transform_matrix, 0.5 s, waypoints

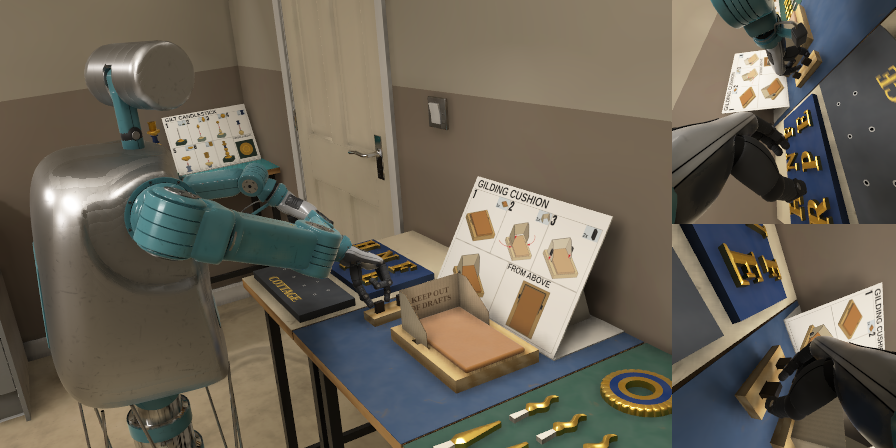R 533 21 850, 1 -47 -88, 100 3 0, 17, tips 15 24 124, 15 68 126, 6 44 74. L 514 306 935, 44 25 -86, -55 83 -4, 50, tips 15 -14 125, 21 -79 126, 4 -79 126. Base. Camera -104 -1216 1519, 39 86 -32, 89 -44 -11
right matrix: -0.025 1.000 0.009 0.533 0.883 0.027 -0.470 0.021 -0.470 -0.004 -0.883 0.850; gripper: 0.017; thumb: 0.015 0.024 0.124; index: 0.015 0.068 0.126; middle: 0.006 0.044 0.074
left matrix: -0.709 -0.550 0.441 0.514 -0.491 0.834 0.250 0.306 -0.505 -0.039 -0.862 0.935; gripper: 0.050; thumb: 0.015 -0.014 0.125; index: 0.021 -0.079 0.126; middle: 0.004 -0.079 0.126
base: 0.000 0.000 0.000

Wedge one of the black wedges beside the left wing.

right matrix: -0.021 1.000 0.017 0.533 0.884 0.027 -0.467 0.017 -0.467 0.005 -0.884 0.843; gripper: 0.000; thumb: 0.016 0.042 0.120; index: 0.018 0.046 0.120; middle: 0.006 0.044 0.072
left middle: 0.004 -0.078 0.125
